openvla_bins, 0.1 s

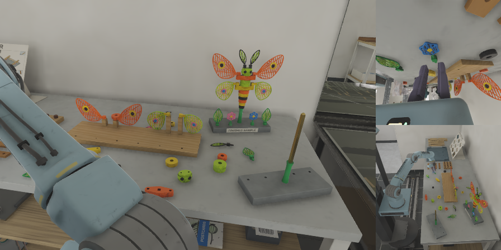R -495 55 786, 42 72 55, -36 -43 83, 20. Base. Camera 464, 4 -89 -45

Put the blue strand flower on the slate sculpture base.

130 131 130 128 128 128 72 128 128 128
